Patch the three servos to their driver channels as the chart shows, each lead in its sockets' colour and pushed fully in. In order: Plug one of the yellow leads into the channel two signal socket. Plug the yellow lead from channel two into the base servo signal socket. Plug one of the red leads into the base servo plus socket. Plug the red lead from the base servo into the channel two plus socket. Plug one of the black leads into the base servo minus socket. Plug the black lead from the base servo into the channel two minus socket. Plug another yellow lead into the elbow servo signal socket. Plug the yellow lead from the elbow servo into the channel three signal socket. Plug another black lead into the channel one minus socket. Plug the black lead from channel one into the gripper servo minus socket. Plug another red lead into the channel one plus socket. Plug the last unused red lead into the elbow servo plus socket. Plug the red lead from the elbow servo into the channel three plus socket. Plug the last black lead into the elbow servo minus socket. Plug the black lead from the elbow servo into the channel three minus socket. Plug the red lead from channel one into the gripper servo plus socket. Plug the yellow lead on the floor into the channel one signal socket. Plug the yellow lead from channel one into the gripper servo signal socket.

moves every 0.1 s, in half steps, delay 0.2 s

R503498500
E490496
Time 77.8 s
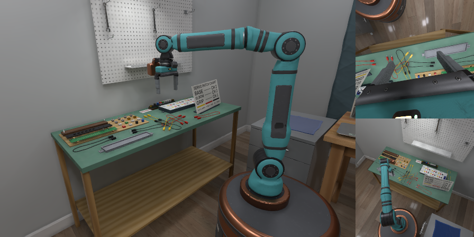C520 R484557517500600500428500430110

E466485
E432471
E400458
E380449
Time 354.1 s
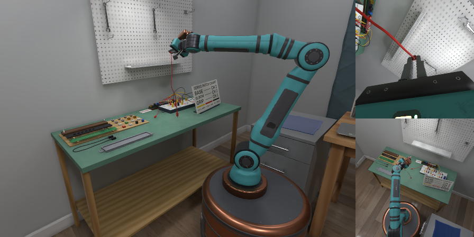C520 R487508585445518581429439465010

R497512542478514499500
R495534559471520497500
R495558571466522494500
R495570578462524493500
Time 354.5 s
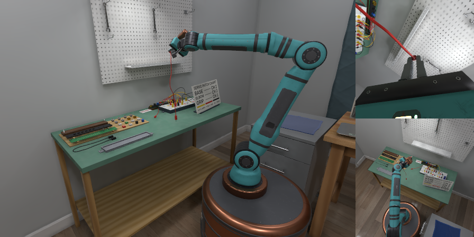C520 R487510591449526582427436475010

R494580581459524491500
R496582580457524492500
R499586580456524493500
R503586580456524493500
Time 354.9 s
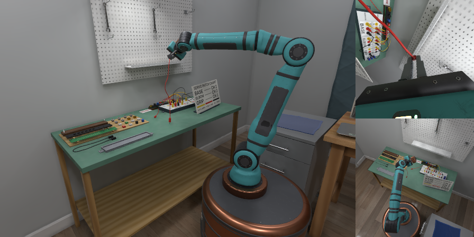C520 R485522604462546580423437499010

R506588578455524494500
R510588578454522494500
R515590575456522497500
R520590573455522498500
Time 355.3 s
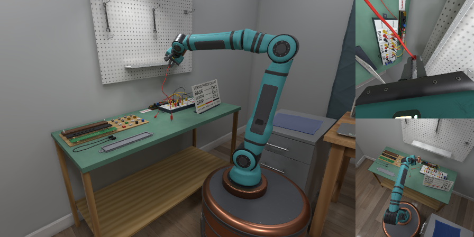C520 R486536617473566570422442524010

R526590569454520499500
R531590567453520501500
R535588565455520502500
R540588565456520505500
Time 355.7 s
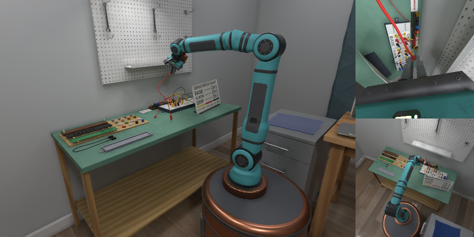C520 R489551628481582554426452547010

R543588563456520507500
R546588563455520508500
R546584563456520510500
R548582565456518513500
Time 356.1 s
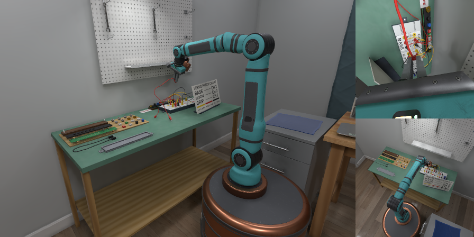C520 R495566639483592534434463565010

R548580569457518515500
R550576571459518518500
R551572578460520522500
R551566581461520524500
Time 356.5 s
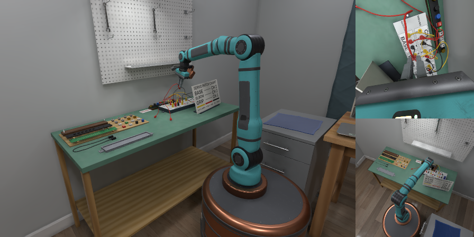C520 R503579650478597513443476579010

R550568581462520525500
R544574574464518525500
R533578552464514523500
R518580530467510521500
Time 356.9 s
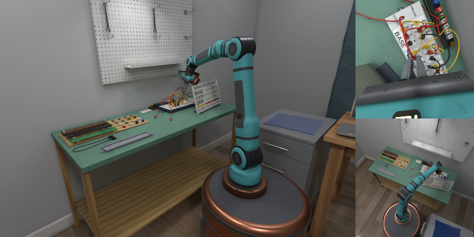C520 R511591663465594496455488589010

R507572512475506515500
R501562503481502507500
R501542498
R499524497493500501500
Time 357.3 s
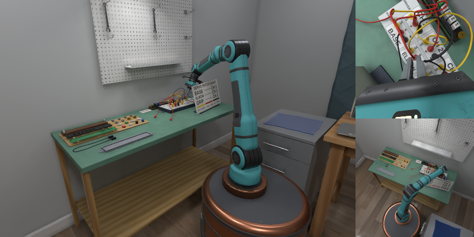C520 R513603667456588483460498592010

hold
R501502498
hold
hold
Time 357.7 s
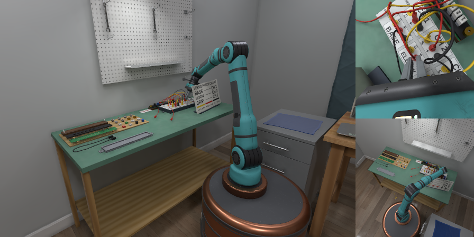C520 R513607667456588480460501592010

R499498497
hold
hold
hold
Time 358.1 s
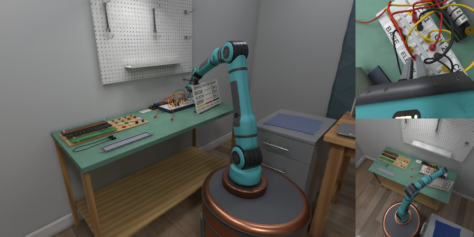C520 R513607667456587480460501592010

hold
R498496495
hold
hold
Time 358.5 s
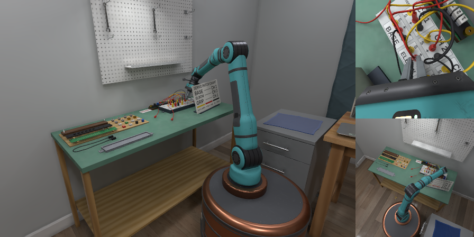C520 R513607667456587480460501592010

hold
hold
hold
hold
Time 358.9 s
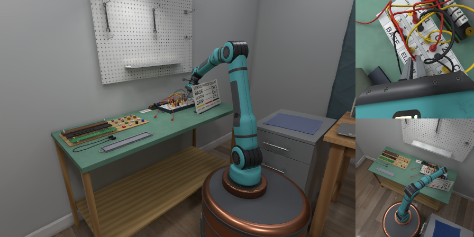C520 R512607667456587480460501592010

hold
hold
hold
hold
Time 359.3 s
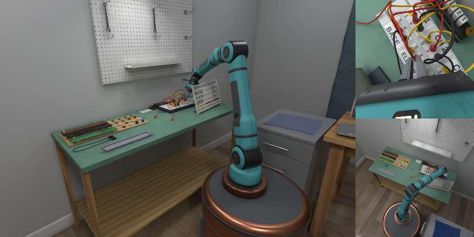C520 R512607667456587480460501592010

hold
R499498497502500501490
R497500497504500500500
R497504497506500501500
R497508497
R498512499
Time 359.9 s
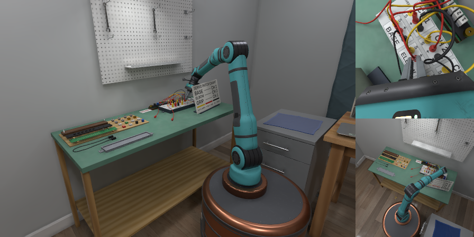C520 R512607666456588481460499592010

R499514497
R501514498
R501512498
R501514498
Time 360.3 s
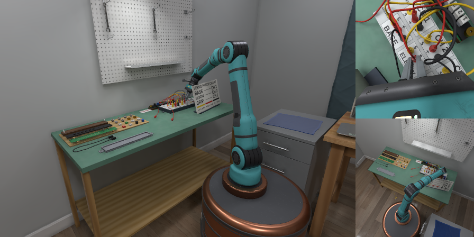C520 R512609666456588482460498592010

R499516497
R499518497
R499520497
R499526497
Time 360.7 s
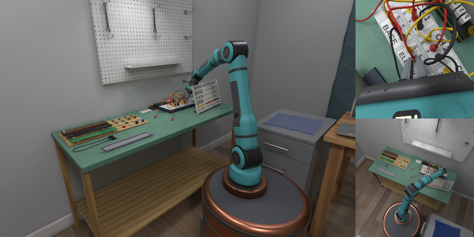C520 R512610666455587482460498592010

R499498497501500498500
R499496497
hold
hold
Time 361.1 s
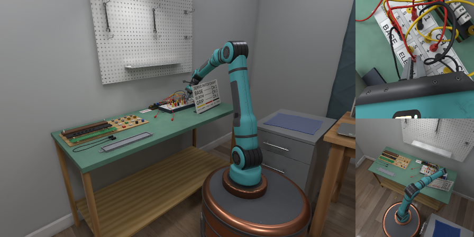C520 R512611667455587482460498592010

hold
hold
R499496497501500498510
R499496497501500498507
hold
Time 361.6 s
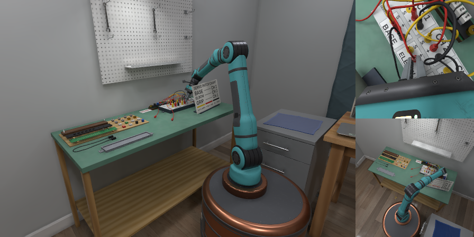C520 R512611667455588482460498592014

hold
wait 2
R501502498
R501506498
R501506498
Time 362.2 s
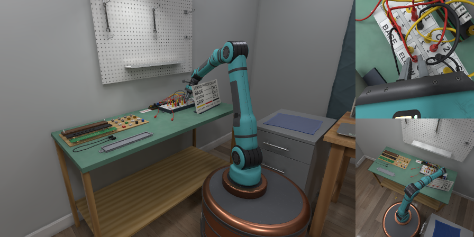C520 R512610666456588482460498592017

hold
hold
R499498497
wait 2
R501498498500500500483
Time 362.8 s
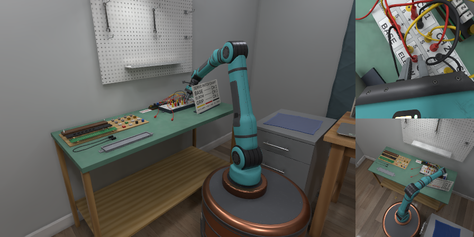C520 R512612666456588482460498592017

hold
hold
hold
hold
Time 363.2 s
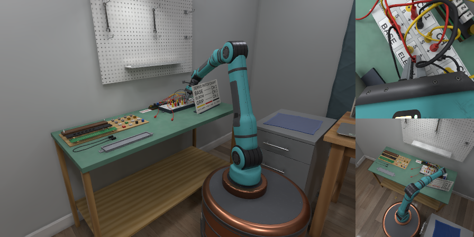C520 R512612667456588482460498592010

hold
hold
R499500497
R499504497
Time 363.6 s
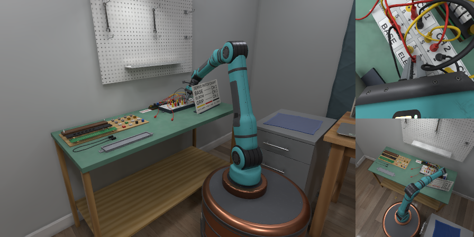C520 R512612666455588482460498592010

R499508497
R501512498
R501516498
R501518498
R499520497
R499516497
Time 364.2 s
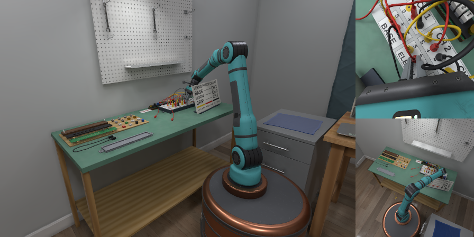C520 R512613667455587482460498592010

R499520497
R499524497
R499498497501500498500
hold
hold
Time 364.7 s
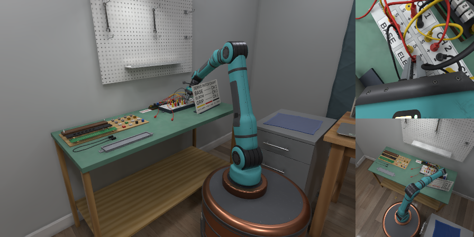C520 R512613667454587482460498592010

hold
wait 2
R501498498503500499510
R501498498503500499509
hold
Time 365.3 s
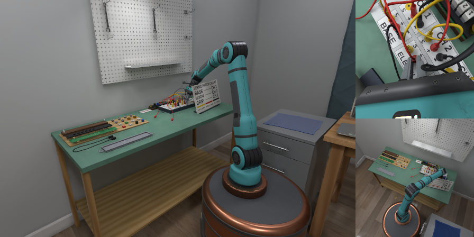C520 R512613667455588482460498592010

hold
R499496497500500500500
hold
hold
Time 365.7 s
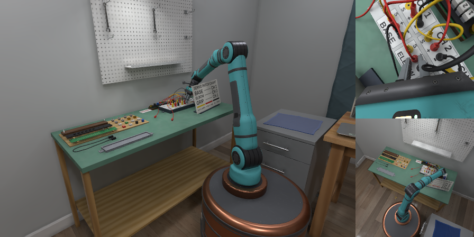C520 R512613667455588483460498592019

R503478497504500502500
R506454496507500503500
R507422490514498504500
R505400485517494506500
R500396480524482506500
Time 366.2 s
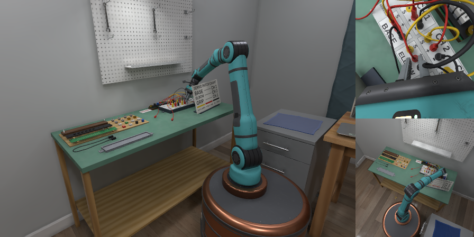C520 R513608666454588485460494591019

R497402479527472508500
R494412477530464508500
R493420476529460509500
R492424474530458509500
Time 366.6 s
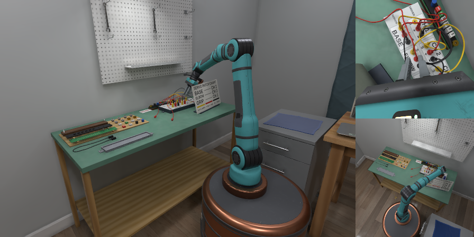C520 R512592663452588491449481584019

R492430473529456508500
R491434473529456505500
R490438469529456504500
R489442469527456505500
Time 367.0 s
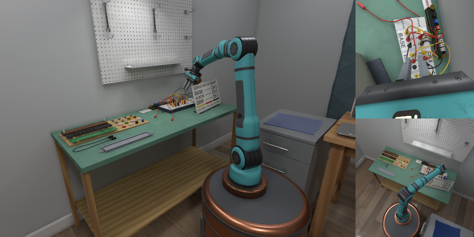C520 R511581660450587494432466565019

R489444468528456506500
R488448469526456506500
R489452470526456505500
R489456470525456505500
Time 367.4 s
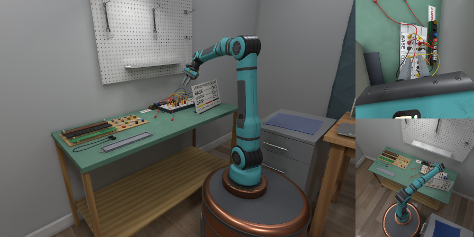C520 R509572655450586495420456541019

R489458468526454504500
R489462468525454505500
R488466466526454504500
R489470465525454504500
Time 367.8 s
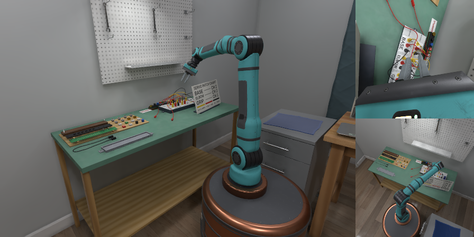C520 R508566650449586494414450513019

R487472465524454504500
R488474466524454504500
R487476467522454504500
R488480467522454504500
